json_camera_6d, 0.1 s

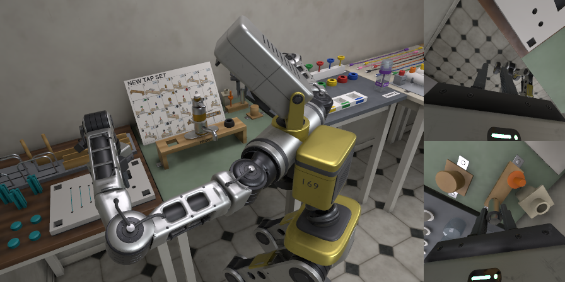R 159 -250 1535, 7 82 56, -93 -15 33, 29. L -256 132 830, 8 82 56, 51 -52 68, 28. Base. Camera 1535, -8 -82 -56
{"right": {"position": [0.159, -0.250, 1.535], "rotation": [-0.356, 0.550, -0.755, -0.932, -0.145, 0.333], "gripper": 0.029}, "left": {"position": [-0.256, 0.132, 0.830], "rotation": [-0.854, -0.234, 0.465, 0.514, -0.518, 0.684], "gripper": 0.028}, "base": [0.000, 0.000, 0.000]}

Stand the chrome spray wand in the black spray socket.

{"right": {"position": [0.156, -0.267, 1.522], "rotation": [-0.355, 0.551, -0.755, -0.932, -0.145, 0.333], "gripper": 0.023}, "left": {"position": [-0.256, 0.132, 0.830], "rotation": [-0.854, -0.234, 0.465, 0.514, -0.518, 0.683], "gripper": 0.028}, "base": [0.000, 0.000, 0.000]}
